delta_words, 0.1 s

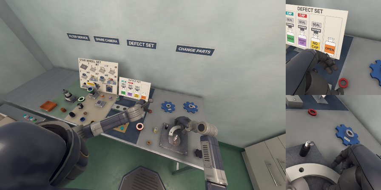R 253 668 305, -12 99 -1, -25 -2 97, 23, tips 15 20 124, 15 73 126, 6 43 74, -10 40 66, -21 39 60. L 33 581 417, 52 83 21, 37 0 -93, 39, tips 15 -20 124, 24 -74 125, 6 -74 125, -10 -40 66, -21 -39 60. Base. Camera 1575, 0 73 68, 100 0 0

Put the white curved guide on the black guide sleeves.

R left 1 down 1 tipnear 1 close 3t501502501i500497500m500500500r500500500l500500500 L right 0 tipaway 0 close 1t500500500i500500500r500500500l500500500 B500500500
